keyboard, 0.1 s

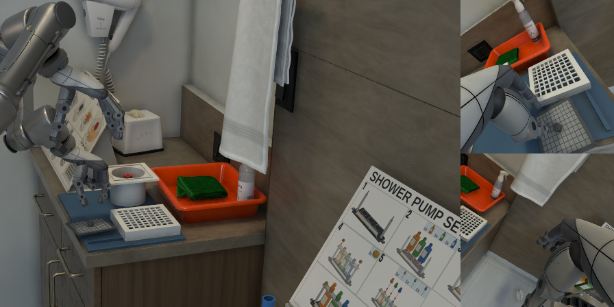R -265 456 1431, 0 100 0, 93 0 36, 104, tips 9 -10 133, 25 112 135, 7 113 135, -11 113 131. L -307 735 1752, 5 100 -8, -83 0 -56, 13, tips 15 -30 135, 16 -71 135, 7 -47 80, -11 -43 71. Base. Camera 818, 2 32 95, 100 -6 0

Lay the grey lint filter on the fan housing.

L> a1 f1 s2
